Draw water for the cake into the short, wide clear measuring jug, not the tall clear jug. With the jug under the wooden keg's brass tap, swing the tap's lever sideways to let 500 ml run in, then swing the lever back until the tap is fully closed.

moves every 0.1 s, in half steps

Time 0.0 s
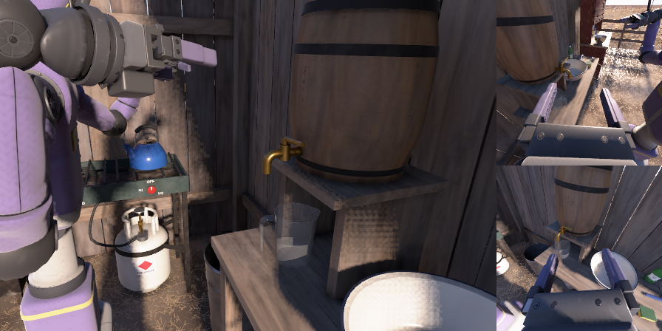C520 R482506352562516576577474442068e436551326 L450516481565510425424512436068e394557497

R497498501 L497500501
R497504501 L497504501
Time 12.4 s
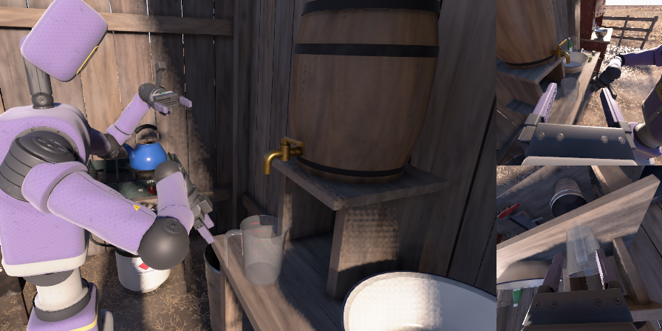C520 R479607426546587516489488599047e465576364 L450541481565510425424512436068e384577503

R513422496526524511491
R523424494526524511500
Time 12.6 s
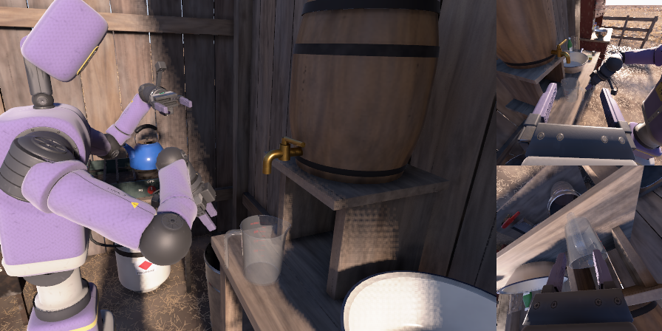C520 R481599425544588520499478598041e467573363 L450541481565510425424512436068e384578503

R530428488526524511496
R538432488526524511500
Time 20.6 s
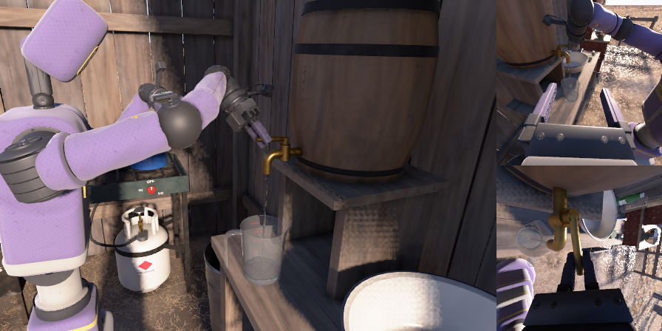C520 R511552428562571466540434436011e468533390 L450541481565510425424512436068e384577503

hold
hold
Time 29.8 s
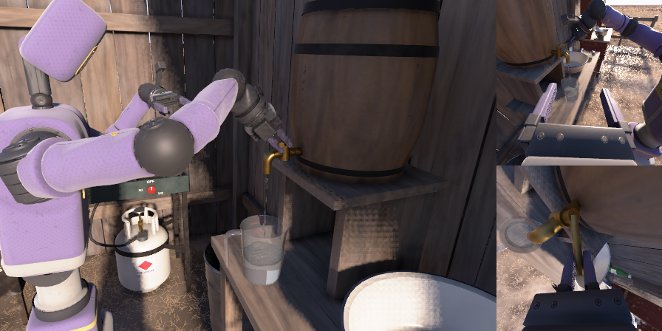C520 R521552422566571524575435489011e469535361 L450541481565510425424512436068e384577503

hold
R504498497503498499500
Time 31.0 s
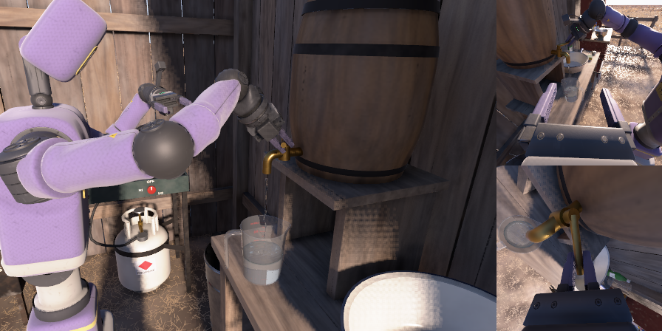C520 R522552422565571528575435493011e469535360 L450541481565510425424512436068e384577503

hold
R504498497503500499500
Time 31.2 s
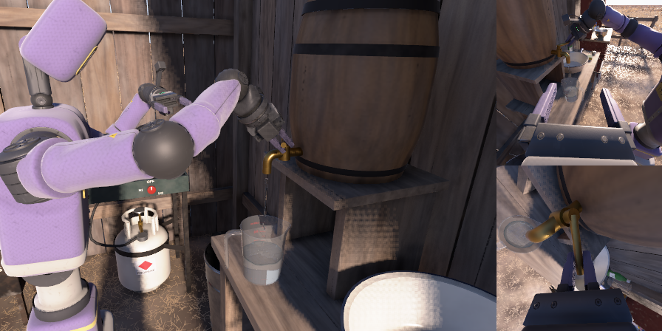C520 R522552422565571528575435493011e469535360 L450541481565510425424512436068e384577503

R508498497503490499500
R514498498503478499500
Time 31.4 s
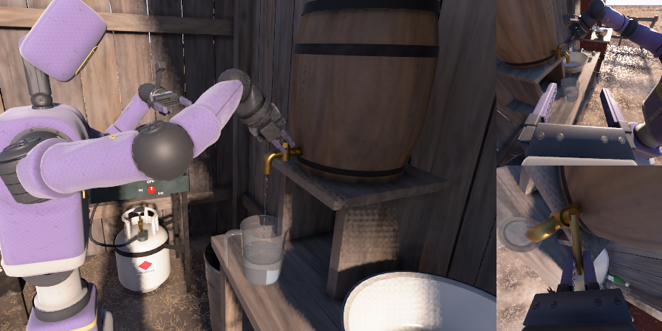C520 R522552422563571530576435496011e469536360 L450541481565510425424512436068e384577503

R518498500503470499500
R519498503503466499500
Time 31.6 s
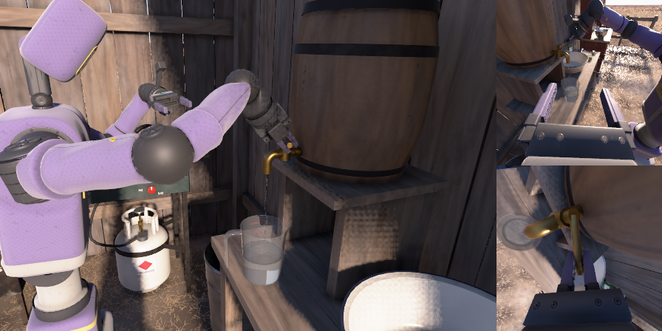C520 R524552422559572538576435505011e469537359 L450541481565510425424512436068e384577503

R521498504503466499500
R520498505503466499500
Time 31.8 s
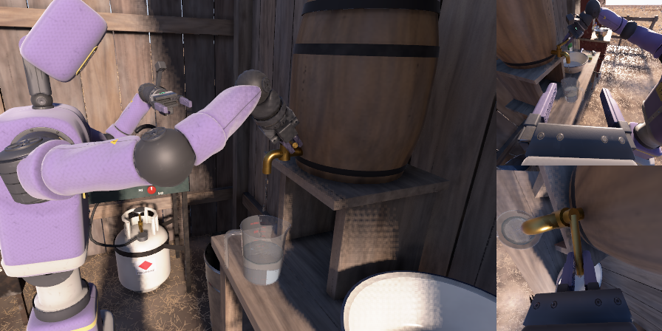C520 R526552423553572546574435516011e470538359 L450541481565510425424512436068e384577503

R519498507503466499500
R516498508504468497500
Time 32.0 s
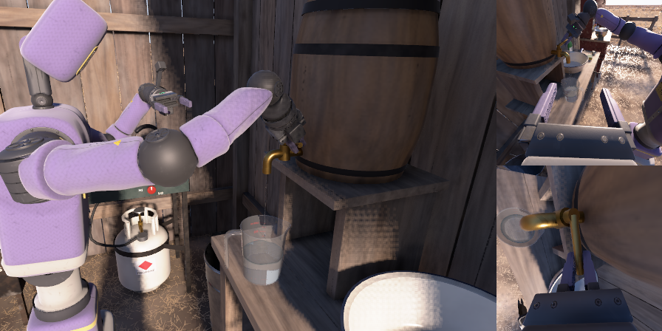C520 R529552424544572554571435529011e470538361 L450541481565510425424512436068e384577503

R511498505504478497500
R505498503503490499500
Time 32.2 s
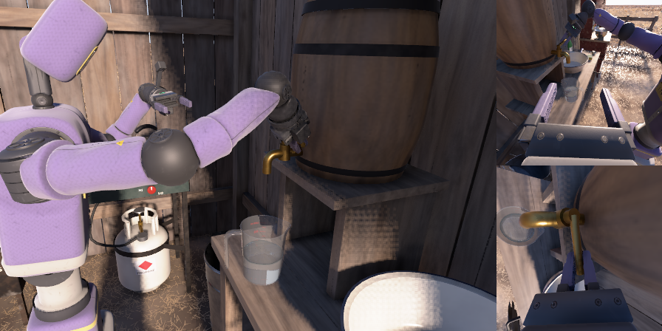C520 R529552424540572557569435533011e471539363 L450541481565510425424512436068e384578503

R504498502
hold
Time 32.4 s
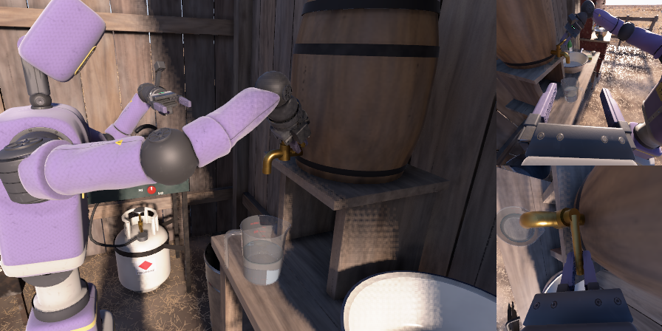C520 R529552424540572557568435533011e471539363 L450541481565510425424512436068e384577503

R504498502503498499500
hold
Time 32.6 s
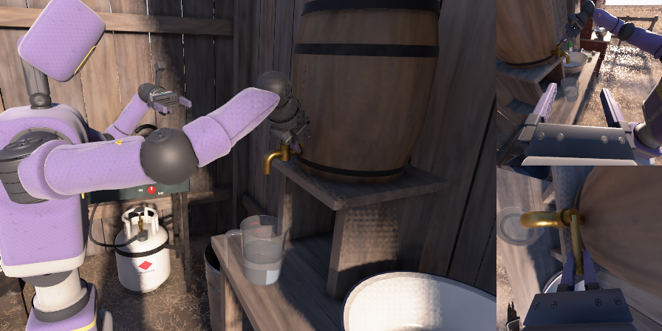C520 R529552424540571557568435533011e471539364 L450541481565510425424512436068e384577503

R501500498500500500500
hold
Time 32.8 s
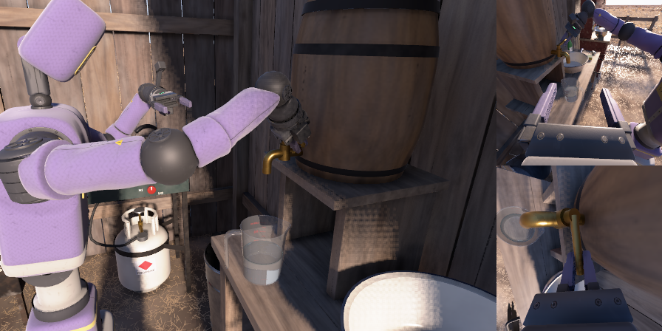C520 R529552424540572557568435533011e471539363 L450541481565510425424512436068e384577503

hold
hold
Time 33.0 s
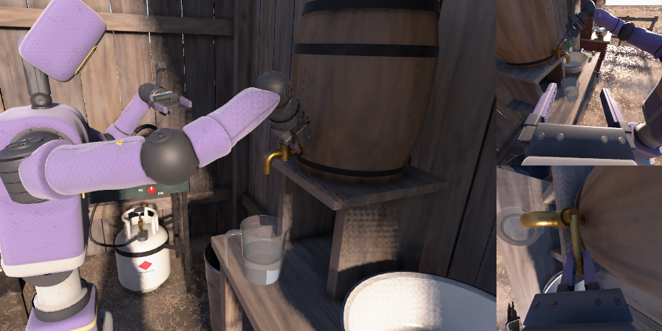C520 R529552424540572557569435533011e471539363 L450541481565510425424512436068e384577503

R499498497
hold
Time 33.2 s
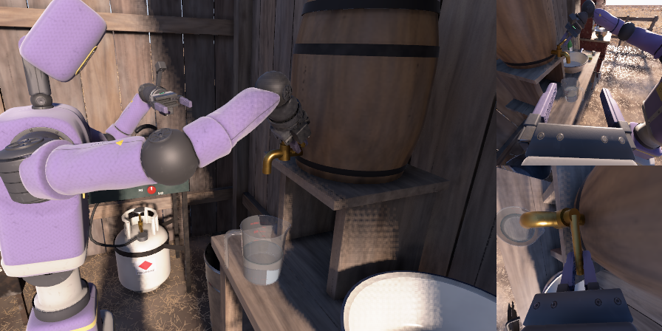C520 R529552424540572557569435533011e471539363 L450541481565510425424512436068e384577503

hold
hold
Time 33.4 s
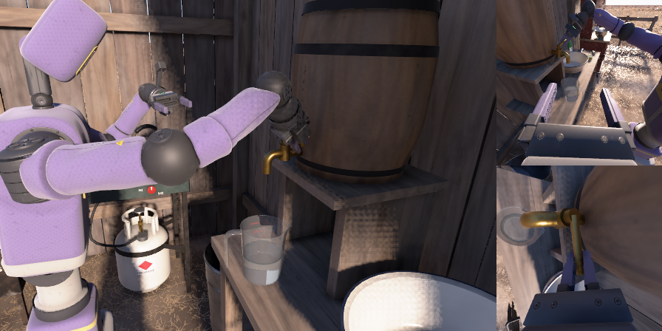C520 R529552424540572557569435533011e471539363 L450541481565510425424512436068e384577503

R497498496
hold
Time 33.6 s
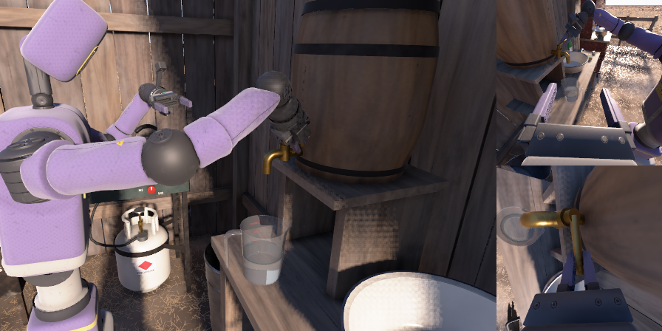C520 R529552424540572557569435533011e471539363 L450541481565510425424512436068e384577503

L497498496
hold
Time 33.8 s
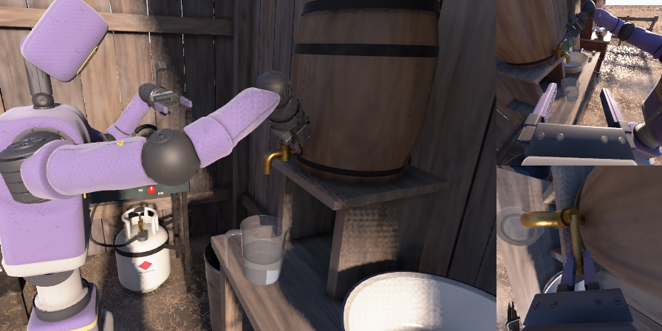C520 R529552424540572557569435533011e471539362 L450541481565510425424512436068e384577503

hold
R497498496500500500517
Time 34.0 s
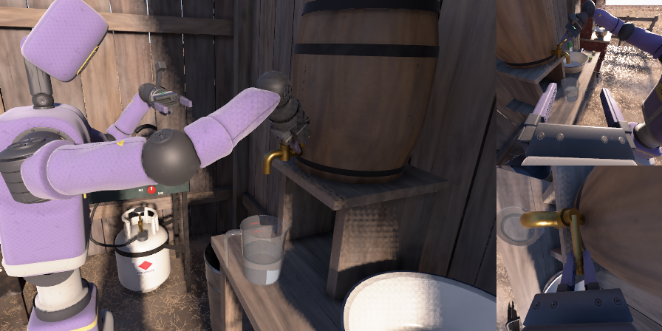C520 R529552424540572557569435533011e471539362 L450541481565510425424512436068e384577503

hold
hold
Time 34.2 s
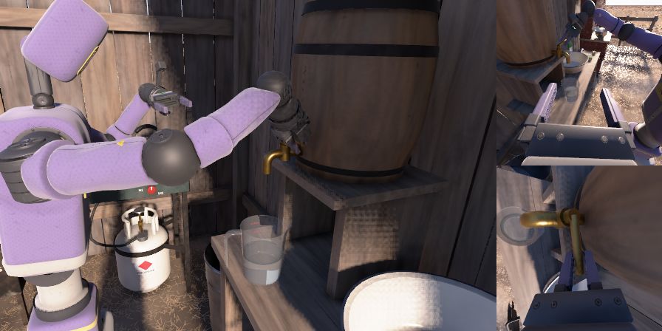C520 R529552424540572557569435533024e471539362 L450541481565510425424512436068e384577503

hold
hold
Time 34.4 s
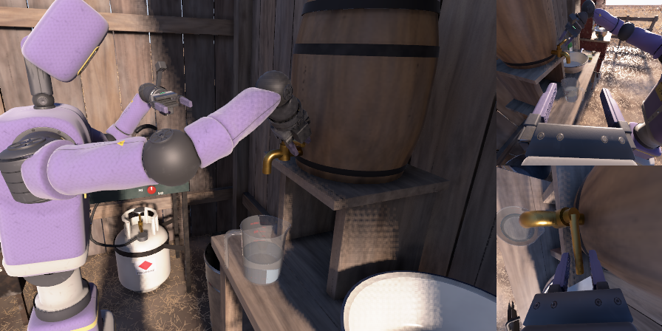C520 R529552424540572557569435533028e471539362 L450541481565510425424512436068e384577503

hold
R496496496501500498500
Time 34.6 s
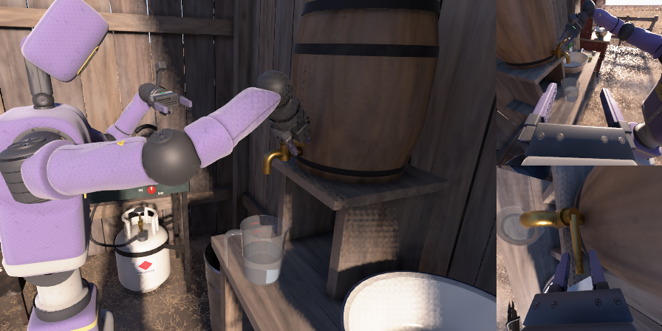C520 R529551424540572557569435533028e471539362 L450541481565510425424512436068e384577503

R494488490503498499500
R488476483503498499504
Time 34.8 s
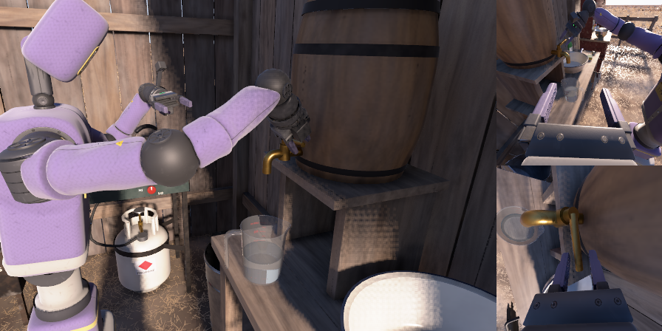C520 R529550423540571558568435533028e470539362 L450541481565510425424512436068e384577503

R479468474
R466466465500500500515
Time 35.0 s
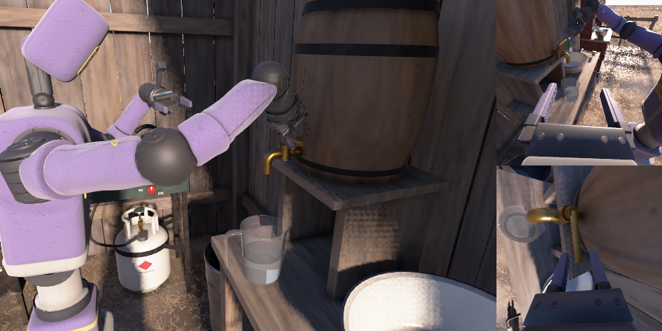C520 R527547421540571559568434533032e470538359 L450541481565510425424512436068e384577503

R452470462
R441478461500500500516
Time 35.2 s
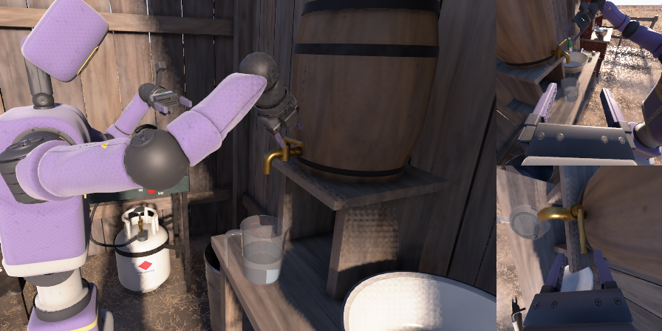C520 R521543416540571558568434533050e468537354 L450541481565510425424512436068e384577503

R433482460
R435486465500500500510
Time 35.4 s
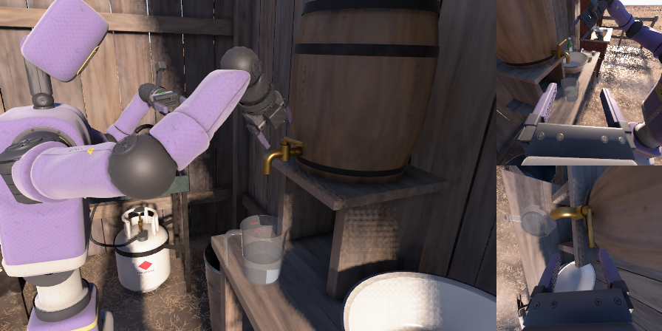C520 R513541412541570558567434533066e465537348 L450541481565510425424512436068e384577503

R446490473
R464494482
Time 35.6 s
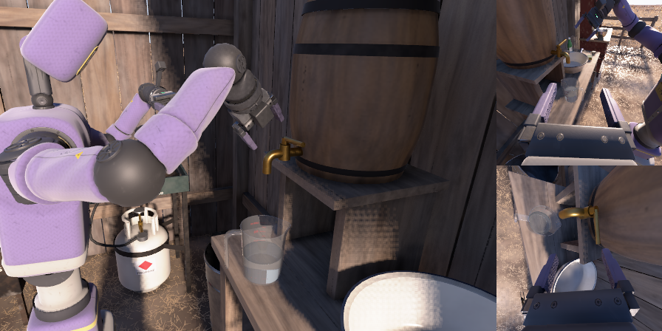C520 R509540410541570558567434533068e463538343 L450541481565510425424512436068e384577503

R482498491
hold
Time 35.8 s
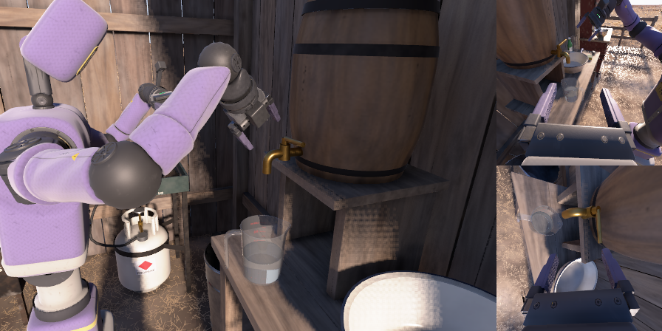C520 R507540409540570558568434533068e462538342 L450541481565510425424512436068e384577503

hold
hold
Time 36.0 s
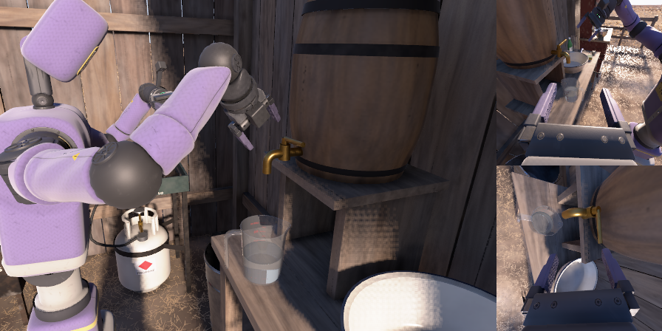C520 R507540409540571558568434533068e462538342 L450541481565510425424512436068e384577503

hold
hold
